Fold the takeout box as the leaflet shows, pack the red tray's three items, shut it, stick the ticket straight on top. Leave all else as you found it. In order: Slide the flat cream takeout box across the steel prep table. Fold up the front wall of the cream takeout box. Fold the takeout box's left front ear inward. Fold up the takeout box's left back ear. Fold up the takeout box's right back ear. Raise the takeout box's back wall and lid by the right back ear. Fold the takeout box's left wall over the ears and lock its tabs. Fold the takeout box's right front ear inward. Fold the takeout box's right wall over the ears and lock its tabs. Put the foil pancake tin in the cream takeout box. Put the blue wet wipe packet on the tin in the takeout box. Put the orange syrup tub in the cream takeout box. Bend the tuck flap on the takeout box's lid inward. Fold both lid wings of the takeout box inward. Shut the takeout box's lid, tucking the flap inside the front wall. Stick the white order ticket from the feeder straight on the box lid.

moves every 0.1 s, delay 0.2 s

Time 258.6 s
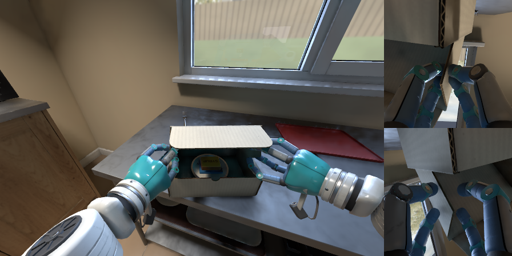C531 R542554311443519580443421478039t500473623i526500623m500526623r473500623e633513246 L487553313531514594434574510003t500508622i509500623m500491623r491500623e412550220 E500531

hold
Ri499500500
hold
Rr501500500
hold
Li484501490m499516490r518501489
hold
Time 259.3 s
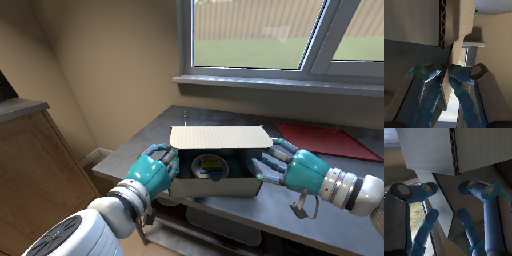C531 R542555311443519580443421478040t500473623i526500623m500526623r473500623e633513246 L487553313531514594434574510003t500508622i509500623m500491623r491500623e412550220 E500531

R500500500
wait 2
Lt500491494i485501490m499516491r518501489
R500499497 Li485501491m499515491r517501489
R502499488 Lt500492495i486501492m499514493r516501490
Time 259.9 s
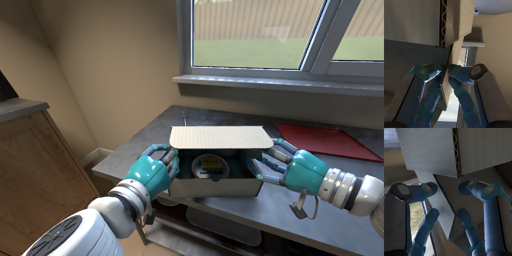C531 R542555311443519580443421478040t500473623i526500623m500526623r474500623e633513246 L487553313531514594434574510003t500508622i509500623m500491623r491500623e412550220 E500531

R505500478 Lt500493496i487501493m499513493r516501491
R508501475 Li488501493m499512493r515501491
R511500479t500499500i502500500m500502500r498500500 Li488501493m499512493r515501491
R519498486 Li489501493m499511494r514501492
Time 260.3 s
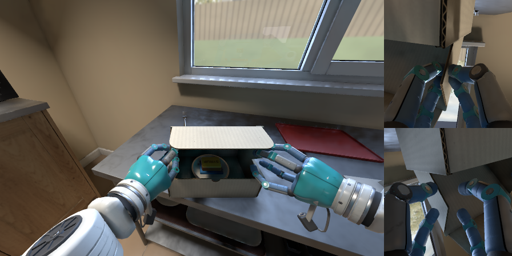C531 R543555305443519580443421478040t500473623i526500623m500526623r474500623e634513243 L487553313531514594434574510004t500508622i509500624m500491624r491500623e412550220 E500531

R527495492t500497500i503500500m500502500r497500500e515479488 Lt500494496i489501493m499511494r514501491
R530492496t500498500m500502500 Li489501494m499511495r514501492
R527489501499501499500t500498500i502500500 Li489501494m499511495r514501492
R518481510496502498500 Li489501494m499511495r514501492
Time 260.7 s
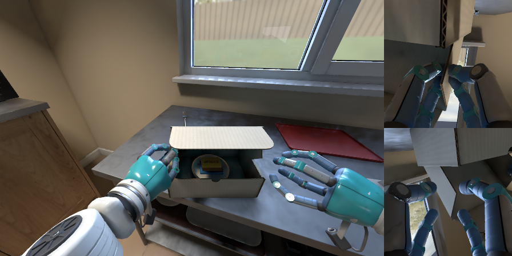C531 R552554300443519580443421478043t500472623i528500623m500528623r471500623e640507236 L487553313531514594434574510004t500508622i509500623m500491623r491500623e412550220 E500531

R508472519494503497500t500498500i502500500m500502500r498500500 Li489501494m499511495r514501492
R502462528491504496500e504463524 Li489501494m499511494r514501492
R500455533489505496500t500498500i502500500m500502500r498500500e501455531 Lt500494497i489502494m499511494r514501492
R498453532488505495500m500502500e497451532 Li489502494m499510494r514501492
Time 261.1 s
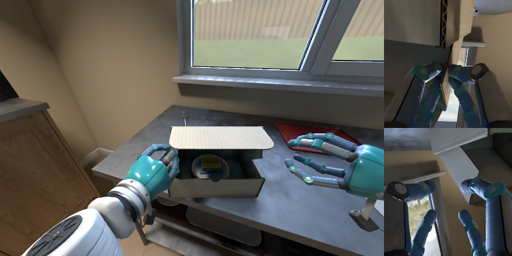C531 R559545305447527580439422486047t500470623i530500623m500530623r470500623e644496236 L487553313531514594434574510004t500508621i509500624m500491624r491500623e412550220 E500531

R496456529487505494500 Li489502494m499510495r514502492
R492458526486506494500t500498500i502500500m500502500r498500500 Li489502494m499510495r514502492
R484463520485506495500 Li489502494m499510495r514502492
R474471510484506494500t500498500i503500500m500502500r497500500 Li489502494m498510495r514502492
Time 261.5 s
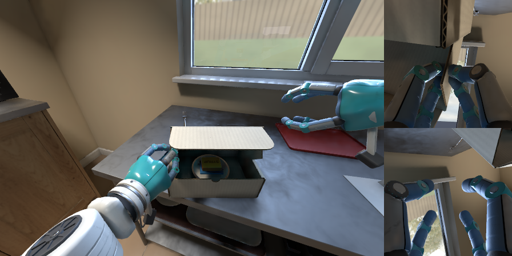C531 R558526319456545578432427504051t500468623i532500623m500532623r468500623e643475250 L487553313531514594434574510004t500508622i509500624m500491624r491500623e412550220 E500531

R465482499483507493500m500502500 Li489502494m498510495r514502492
R456492489482508493500t500497500i503500500m500503500r497500500e456484553 Li490502494m498510495r514502492
R446500482479508492500e439487559 Li490502494m498510495r514502492
R439506482477509490500t500496500i503500500m500504500r496500500e426488558 Li490502494m498510495r514502492
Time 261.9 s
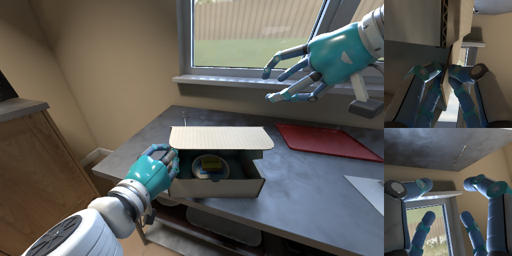C531 R546516322469567568427438528055t500466623i535500623m500534623r466500624e633462267 L487553313531514594434574510004t500508622i509500624m500491624r491500623e412550220 E500531

R437510486476510489500 Li490502494m498510495r514502492
R440512489476510490500t500497500i503500500m500503500r497500500 Li490502494m498510495r514502492
R450512493479508492500 Li490502494m498510495r514502492
R464513495484506494500 Li490502494m498510495r514502492
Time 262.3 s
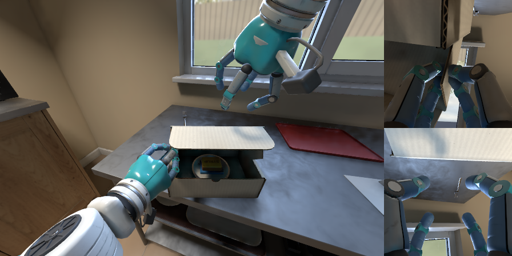C531 R521520315489589544425464555062t500462623i537500623m500538623r462500623e602456291 L487552313531514594434574510004t500508622i509500623m500491624r491500623e412550220 E500531

R479517497491503496500m500501500 Li490502494m498510495r514502491
R491521497497501499500 Li490502494m498510495r514502491
R498523497 Li490502494m498510495r514502491
R500518497 Li490502494m498510495r514502491
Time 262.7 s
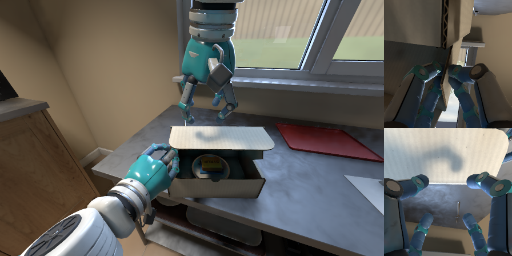C531 R508527313500597526428482567065t500461623i539500623m500539623r461500623e579460297 L487552313531514594434574510004t500508622i509500623m500491624r491500623e412550220 E500531

R500509498500500500500 Li490502494m498510495r514502491
Ri501500500 Li490502494m498510495r514502491
Li490502494m498510495r514502491
Li490502494m498510495r514502491
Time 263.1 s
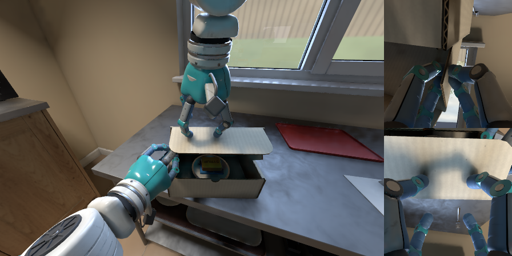C531 R507534312500597526428482567065t500461623i539500623m500539623r461500623e578465298 L487553313531515594434574510004t500508622i509500623m500491624r491500622e412550220 E500531

Lt500496498i494501497m499506497r509501495
Ri501500500 Lt500499500i499500500m500501500r502500500
Lt500501500i501500500m500499500r499500500
Ri502500500 Lt500503500i503500500m500497500r497500500
Lt500504500i504500500m500496500r496500500
Lt500507500i508500499m500492499r493500500
Lt500516501i515500499m500485499r487500501
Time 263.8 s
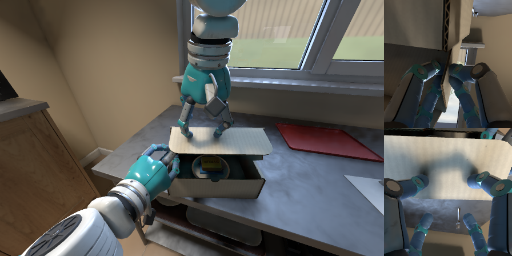C531 R507534312500597525428482567065t500461623i540500623m500539623r461500623e578465298 L487553313531515594434574510008t500510622i511500624m500488624r489500622e412550220 E500531

Lt500512501i512500500m500488500r488500501
Li508500500m500492500
hold
Ri500500499 L500499495500504500500t500501500
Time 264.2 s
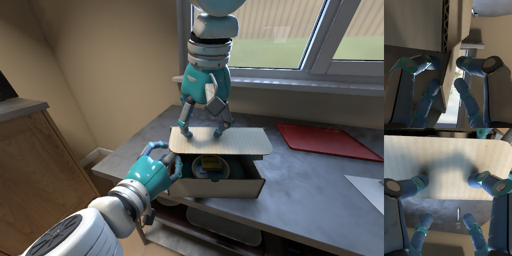C531 R507534312500597526428482567065t500461623i540500623m500539623r461500623e578465298 L487553313531516594434574509034t500524623i523500623m500476623r478500623e412550220 E500531

L500500484500512500500
Ri499500500 L498501477500518500500
L496501477500518500500
L492499481500514500500t500502500i502500500m500499500r498500500
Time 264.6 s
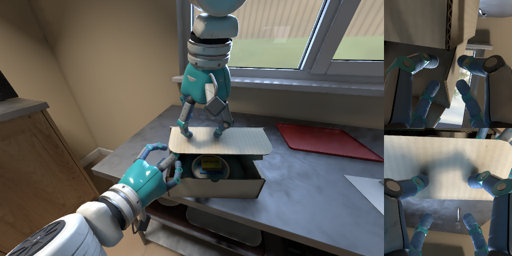C531 R507534312500597526428482567065t500461623i540500622m500539623r461500623e578465298 L487554308541516590435574517037t500525623i525500623m500475623r475500623e407548220 E500531

L481497488500507500500
L472495494t500502500i502500500m500498500r497500500
R500501499 L470494499500501500500i502500500
L475493507499502502500t500502500m500498500
